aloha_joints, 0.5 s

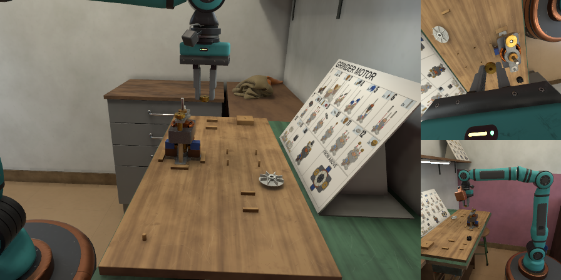R joints -18 -1 95 0 85 -78, 625 186 195, 1 -1 -100, -99 -11 -1, 23. Camera 807 -484 357, -22 90 -38, 97 25 2
[-0.322, -0.010, 1.652, -0.008, 1.491, -1.364, 0.21]

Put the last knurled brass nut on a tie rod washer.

[-0.414, -0.085, 1.728, -0.001, 1.494, -1.838, 0.10]
